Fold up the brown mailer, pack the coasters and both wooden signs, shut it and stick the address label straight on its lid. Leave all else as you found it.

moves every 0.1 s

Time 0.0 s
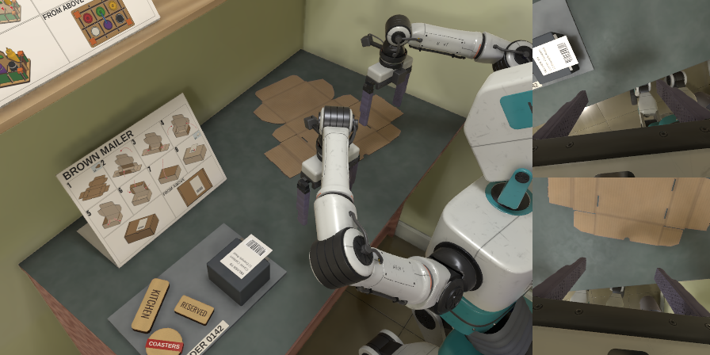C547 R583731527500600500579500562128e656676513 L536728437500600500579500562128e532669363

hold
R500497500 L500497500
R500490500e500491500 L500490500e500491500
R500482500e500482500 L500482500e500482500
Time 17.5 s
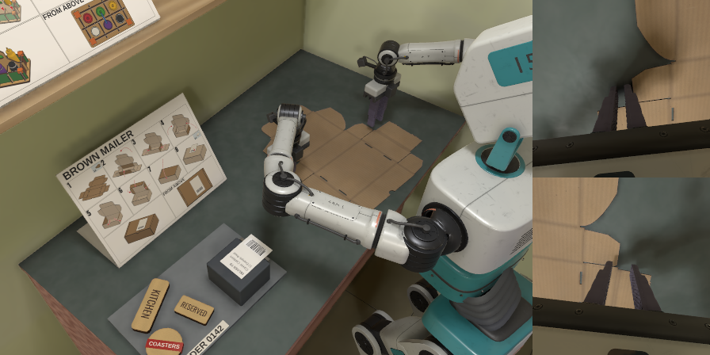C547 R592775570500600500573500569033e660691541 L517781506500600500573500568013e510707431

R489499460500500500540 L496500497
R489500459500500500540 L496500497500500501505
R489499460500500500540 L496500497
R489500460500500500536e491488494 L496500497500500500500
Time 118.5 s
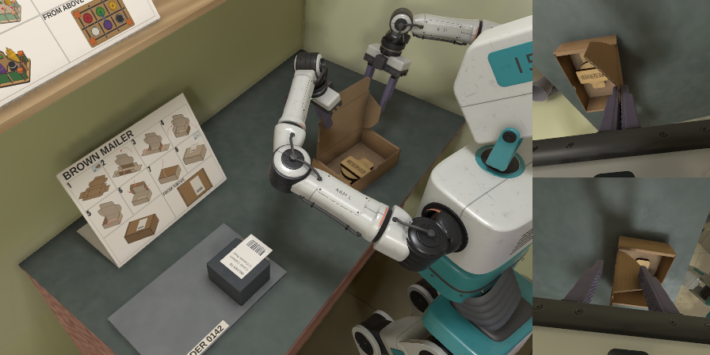C547 R580742550480596482567500426066e665680539 L545737523527593525433500575003e514691434

R480500490497500504460
R484499495497501504460
R489499499497501504478
R494499500
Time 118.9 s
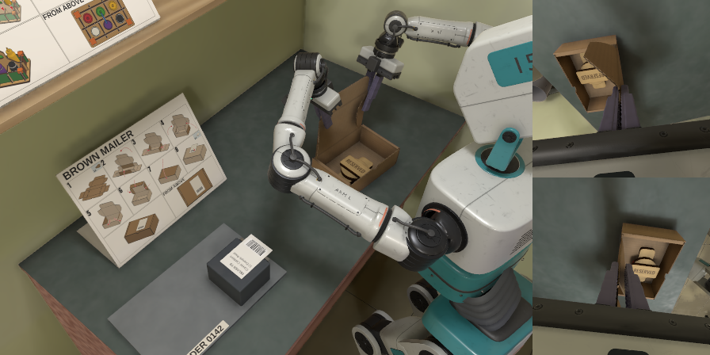C547 R574742548475594477567500425012e662682539 L545737523527593525433499574003e514691434

hold
R499499500 L502500500500501499500
R499499500500500500488
hold
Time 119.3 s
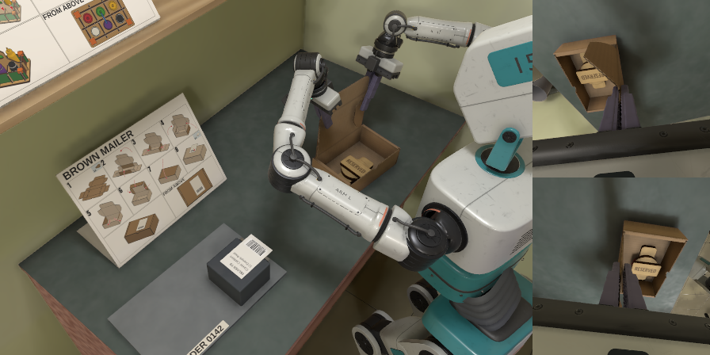C547 R573742548475594477567499426007e661682539 L545737523527593525433500574003e514691434

hold
hold
L504501497499500500527
L507502494499500501540
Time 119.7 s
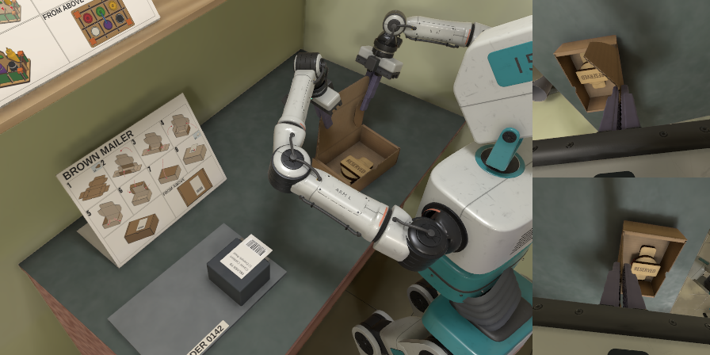C547 R573742547475594476567499426007e661682539 L545737523527593525433499574003e514690434

R499499501501501501500 L509503491498501501540
L508505489497502501540
L495509483496501504540
L483512474495500505534
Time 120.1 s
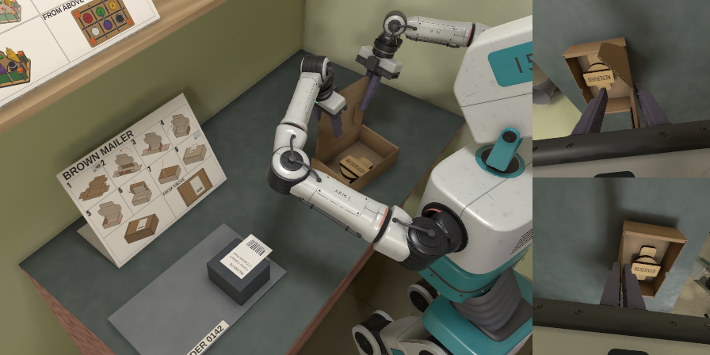C547 R573742548475594477567500426007e661682539 L547739518524595522433499575061e513690432

L476510468496500504500
L471506466497500503490
L468503469
L466501476
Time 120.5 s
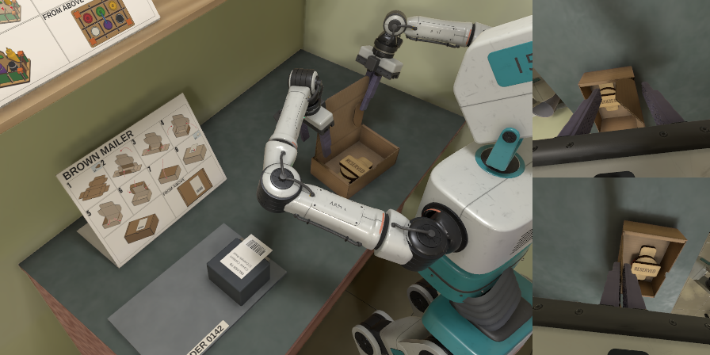C547 R573742548475594477567500426006e661682539 L534742504519596518433499574067e507692419

L464500496
L466500517e505497515
L476501527
L489500527
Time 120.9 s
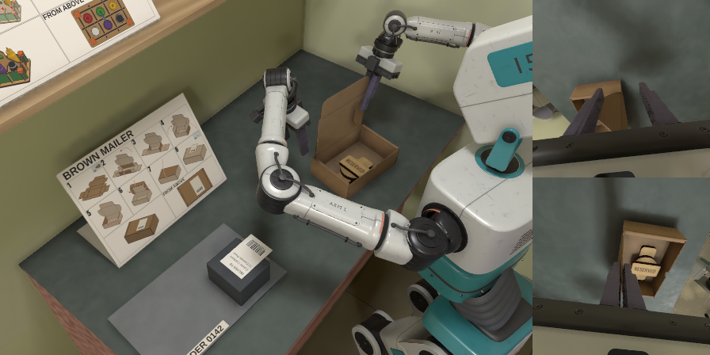C547 R573742548475594477567500426006e661682539 L521742508520596517433500575066e508692422

L507500517500500501500
L522500507
L529499498
L531499494
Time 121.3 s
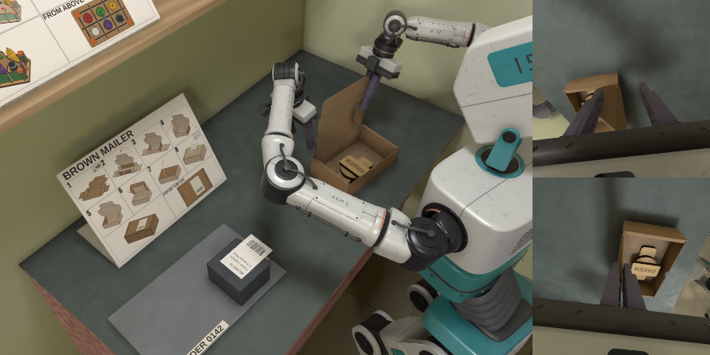C547 R573742548475594477567500426006e661682539 L528742512519597517434500575066e510691426

L529500497
L526500503
L521500510500500499500
L517500515502500498476
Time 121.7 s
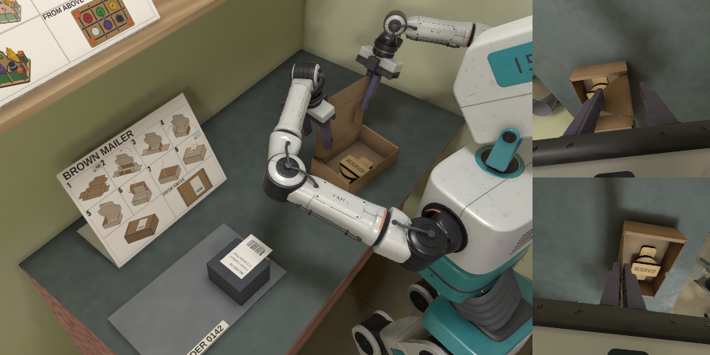C547 R573742548475594477567500426007e661682539 L539742513519597517433500575066e511691429

L514500518503500496500
L511500517503500495460
L507500514503500496460
L502499510503500498460
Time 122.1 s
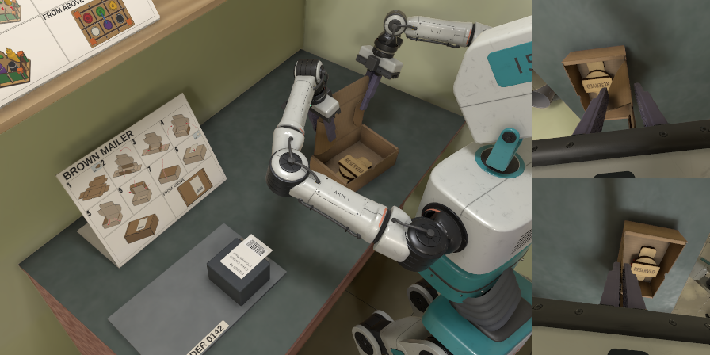C547 R573742548474594478566500425007e661682539 L544742520525595521434501575038e513692433

L500498505502500499474
L501499502
hold
L501500500500500500494
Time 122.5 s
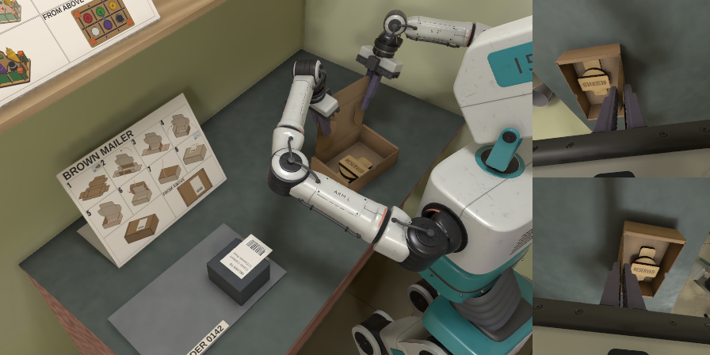C547 R573742548475594477567500426006e661682539 L543742521525594522434500575013e513693433

L501500500500500500494
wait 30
R499500500
hold
hold
hold
hold
hold
hold
hold
hold
hold
hold
hold
hold
hold
hold
hold
hold
hold
hold
hold
R499500500500501500511 L501499500500500499510
hold
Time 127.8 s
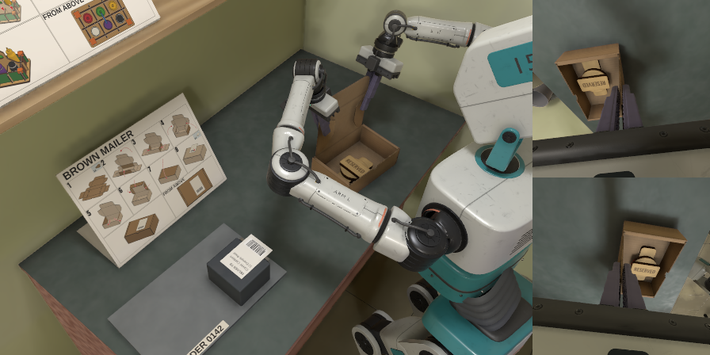C547 R573742548475594477567500426007e661682539 L543742521525594522434500575007e513693433

hold
hold
hold
R500501501500500500497 L500500500501500500497
